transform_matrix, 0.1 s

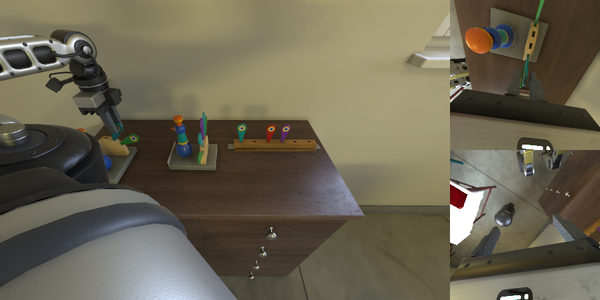R 280 -195 352, 0 0 -100, 0 100 0, 110. L 173 586 137, -1 0 -100, 75 66 0, 18. Base. Head 45 44. Camera 99 58 446, 52 51 -69, 70 -71 0
right matrix: -1.000 0.001 -0.002 0.280 0.001 1.000 0.000 -0.195 0.002 0.000 -1.000 0.352; gripper: 0.110
left matrix: -0.662 0.750 -0.005 0.173 0.750 0.662 0.002 0.586 0.005 -0.002 -1.000 0.137; gripper: 0.018
base: 0.000 0.000 0.000
head: 0.777 0.763

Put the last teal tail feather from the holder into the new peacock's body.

left matrix: -0.662 0.749 -0.005 0.173 0.749 0.662 0.002 0.586 0.005 -0.002 -1.000 0.172
head: 0.775 0.763
